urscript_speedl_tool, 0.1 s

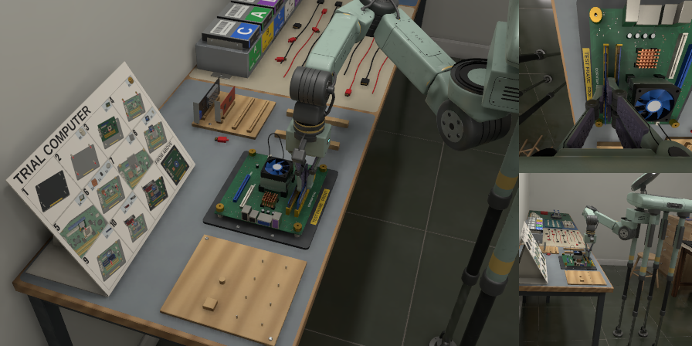R 96 874 982, 1 100 0, -94 0 33, 3. Base. Camera 936, 0 65 76, 100 1 0

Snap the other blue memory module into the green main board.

speedl(in_tool([0.000, 0.000, 0.026, 0.00, 0.00, 0.00]), a=5)
rq_move(255)
set_base([0.000, 0.000, 0.00])
